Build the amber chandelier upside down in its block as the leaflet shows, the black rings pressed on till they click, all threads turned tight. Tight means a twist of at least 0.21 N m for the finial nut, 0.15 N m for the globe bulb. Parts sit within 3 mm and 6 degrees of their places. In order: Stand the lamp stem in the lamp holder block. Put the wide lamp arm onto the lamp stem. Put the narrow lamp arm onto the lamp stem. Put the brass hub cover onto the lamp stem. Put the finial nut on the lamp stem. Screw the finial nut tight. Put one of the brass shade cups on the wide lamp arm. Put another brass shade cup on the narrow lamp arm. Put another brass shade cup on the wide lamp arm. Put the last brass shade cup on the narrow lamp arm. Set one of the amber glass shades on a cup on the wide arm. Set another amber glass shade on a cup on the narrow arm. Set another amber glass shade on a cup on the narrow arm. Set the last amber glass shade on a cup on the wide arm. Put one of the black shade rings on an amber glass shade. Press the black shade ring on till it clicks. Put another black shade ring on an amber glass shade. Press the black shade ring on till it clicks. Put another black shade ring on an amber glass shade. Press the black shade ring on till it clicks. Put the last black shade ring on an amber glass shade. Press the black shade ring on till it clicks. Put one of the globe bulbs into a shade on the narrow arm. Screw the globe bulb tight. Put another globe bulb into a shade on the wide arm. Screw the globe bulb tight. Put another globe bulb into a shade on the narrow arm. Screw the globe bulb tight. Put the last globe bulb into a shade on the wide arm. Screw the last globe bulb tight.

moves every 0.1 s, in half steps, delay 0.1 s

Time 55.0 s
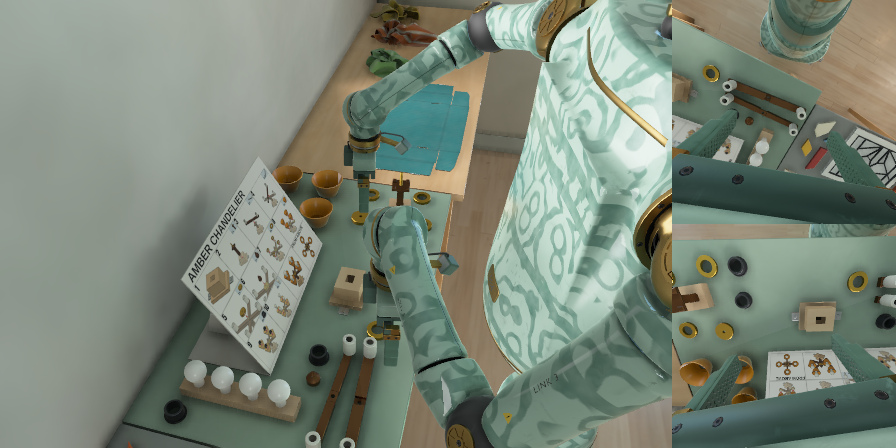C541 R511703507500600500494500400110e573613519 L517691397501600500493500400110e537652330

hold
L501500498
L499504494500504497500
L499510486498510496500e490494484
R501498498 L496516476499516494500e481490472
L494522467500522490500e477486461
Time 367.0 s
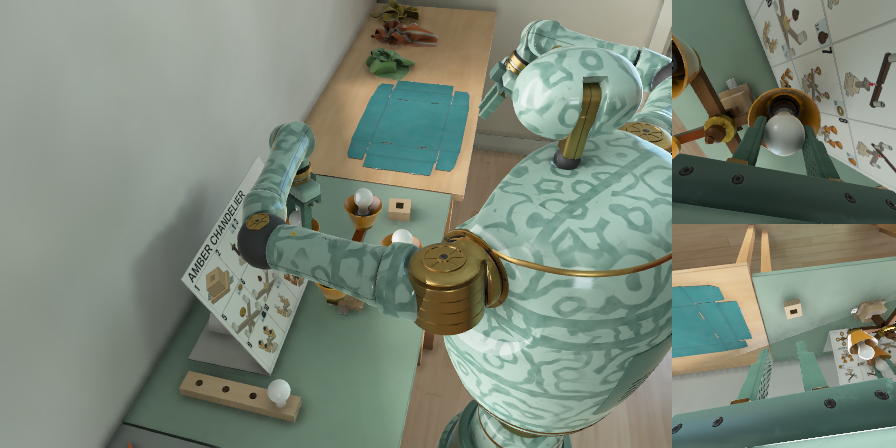C541 R586683559453588508486501401031e674646520 L474715494500600499443501582043e466660422

L500500500500610500500
L501500498500610500500
L501500498500610500500
L501500498500612500500
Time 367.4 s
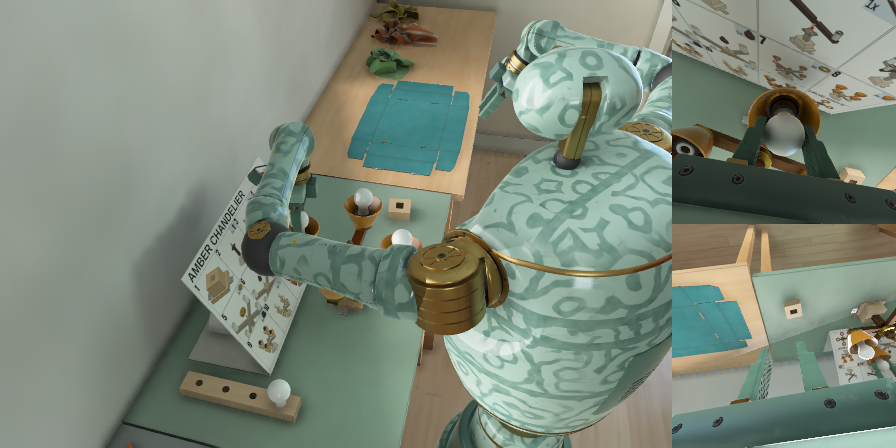C541 R586683559453588508486501401031e674646520 L474715494500600499520501598043e467664422

L500500500500612500500
L500500500500610500500
L501500498500610500500
L501500498500612500500e510526503
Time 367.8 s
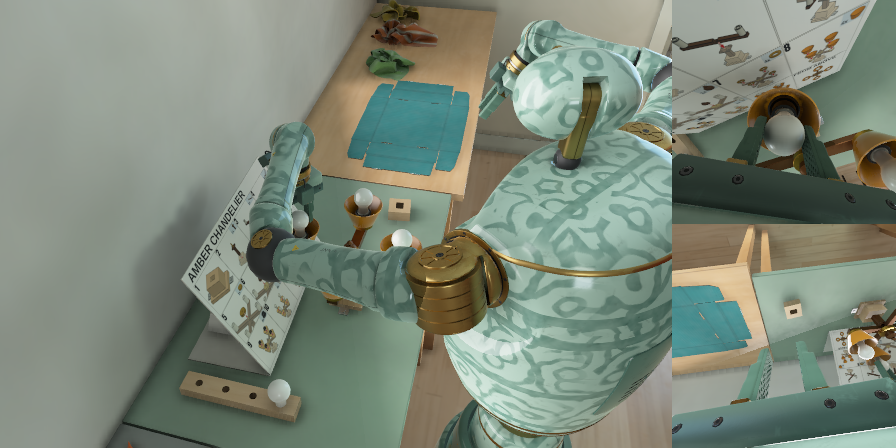C541 R586683559453588508486501401031e674646520 L474715494500600499585500553043e469668423

L501500498500610500500
L500500500500610500500
L500500500500610500500
L501500498500604500500
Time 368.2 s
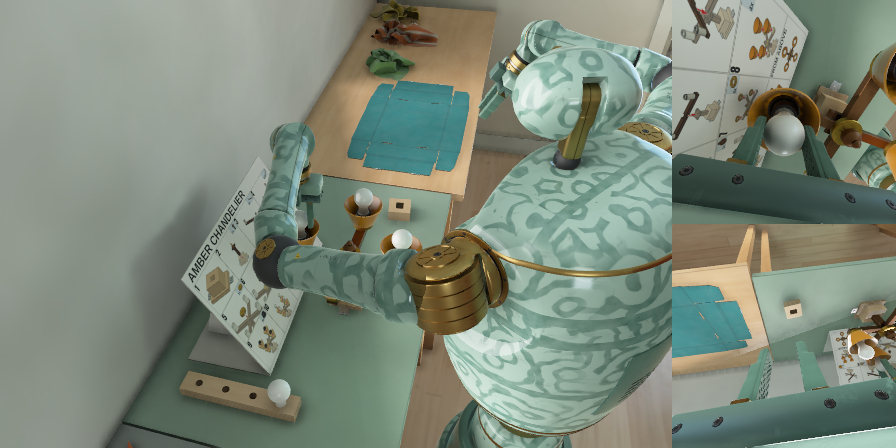C541 R586682559453588508486501401031e674646520 L474715494500600499597500474043e471673423

L501500498500576500500
L501500498500542500515
L501500498500518500500
hold
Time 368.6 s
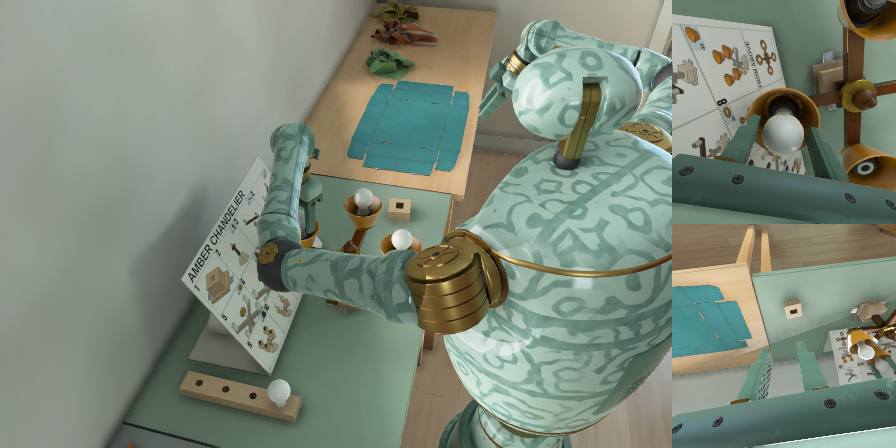C541 R586682559453588508486501401031e674646520 L474715494500600500574500432058e472675424

L500500500
hold
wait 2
L501498498500454500500
L501498498500408500500
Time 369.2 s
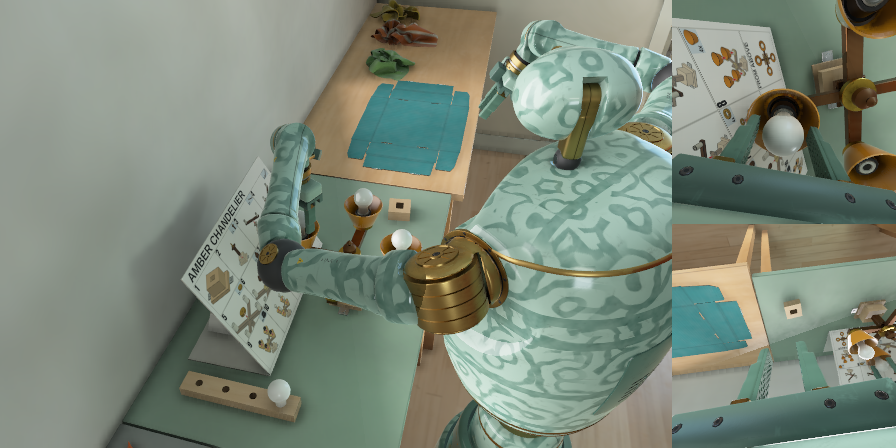C541 R586683559453588508486501401031e674646520 L474715494500600499573500432058e472676424

L498498499500390500500
L498500499500388500500
L500498500500390500500
L501498498500390500500e494488498
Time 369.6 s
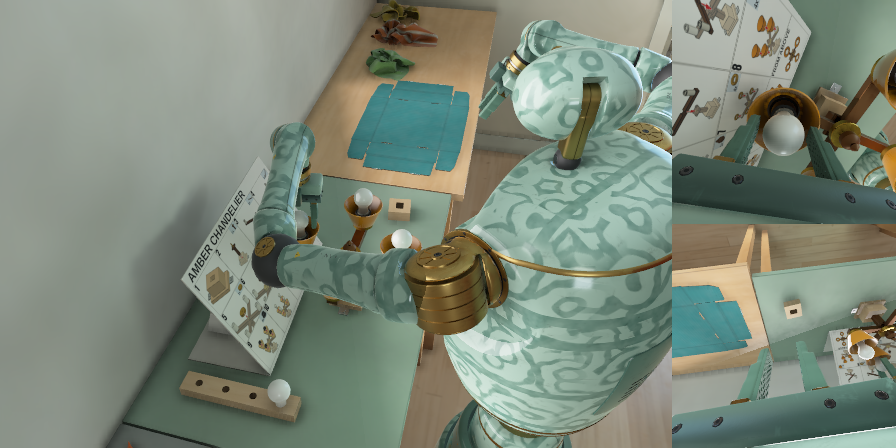C541 R586682559453588508486501401031e674646520 L474715494500600499600500499058e470671423

L501498498500390500500
L501500498500388500500
L500498500502390501500
L500498500502388501500
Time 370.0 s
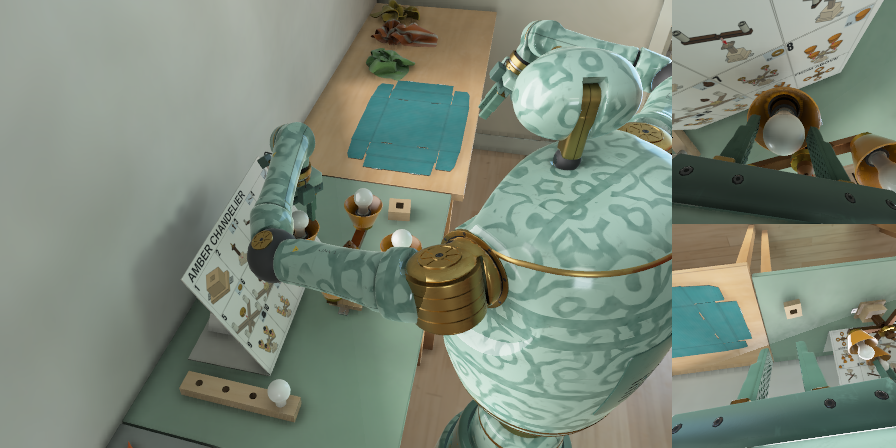C541 R586683559453588508486501401031e674646520 L474715494500600499570501572058e469668423

L500498500500388500500
L500500500501388498500
L498498499500390500500
L500498497500390500500
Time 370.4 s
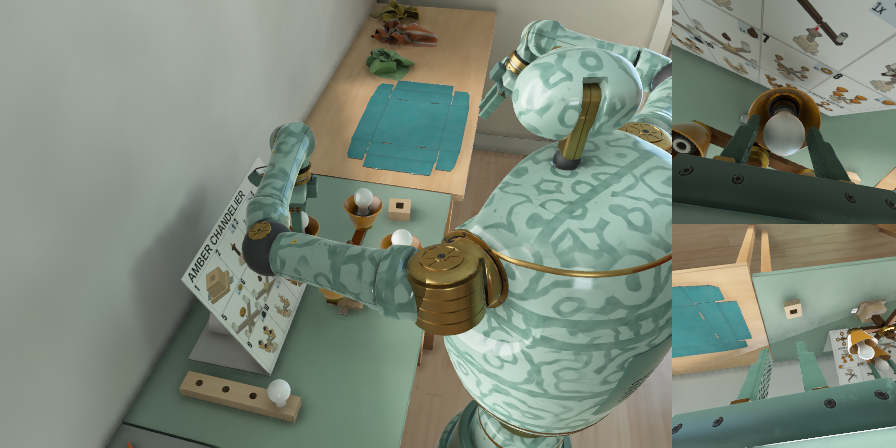C541 R586683559453588508486501401031e674646520 L474715494500600499495501600058e467664422

L501498498500390500500
L503500500500388500500
L500498500500388500500
L500498500500390500500
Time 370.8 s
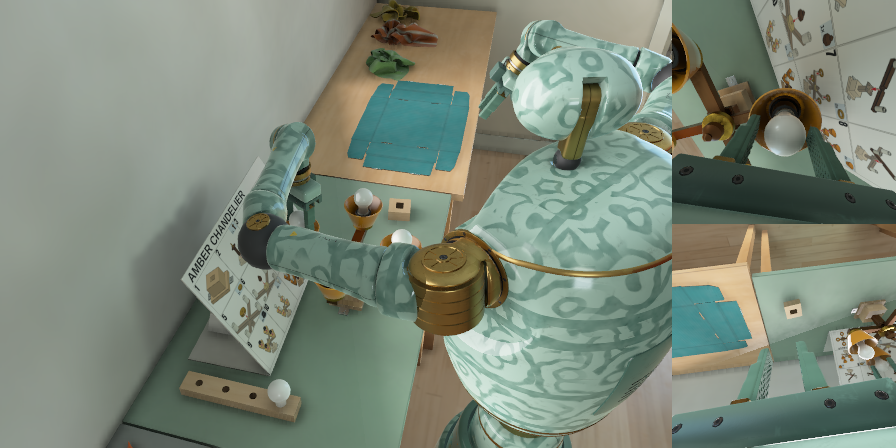C541 R586682559453588508486501401031e674646520 L474715494500600499424501565058e466659422

L501500498500390500500
L501500498500390500500
L500498497500388500500
L498498499500396500500
